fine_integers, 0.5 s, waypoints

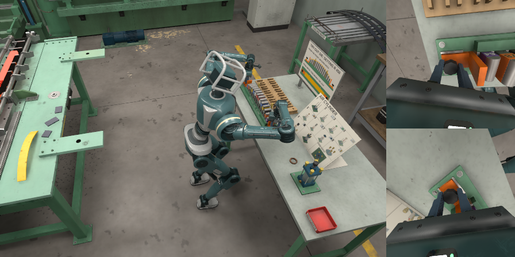R 417 -128 907, 0 0 -100, -89 45 0, 32. L 431 416 909, -1 1 -100, -33 -94 -1, 32. Base. Camera -416 -1195 2229, 16 66 -73, 97 -24 -1
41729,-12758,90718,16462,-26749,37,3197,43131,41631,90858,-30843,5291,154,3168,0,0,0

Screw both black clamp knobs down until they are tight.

41721,-12759,90718,197,-31487,24,0,43331,41546,90846,-23597,20710,25,27,1,-22,-1
